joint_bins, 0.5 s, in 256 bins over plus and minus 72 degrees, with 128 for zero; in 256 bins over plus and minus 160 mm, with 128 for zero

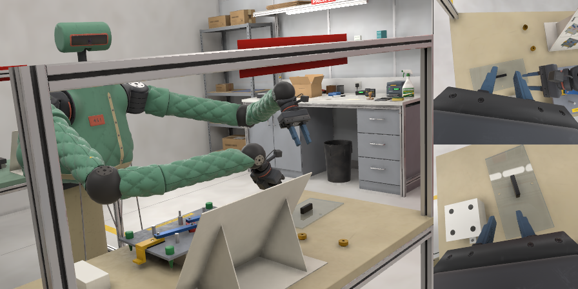R joints 67 18 -77 84 -100 58 -21, 848 181 98, 10 59 -80, 99 -17 0, 44. L joints 65 50 -54 100 -113 75 14, 904 284 274, 48 -26 -84, -48 -88 0, 36. Torso joints 755. Base. Camera 1703 -1301 616, -59 78 -18, 80 59 -8

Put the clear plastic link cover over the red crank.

129 107 128 96 136 129 107 102 128 128 128 128 128 128 128 83 128 128 128 128
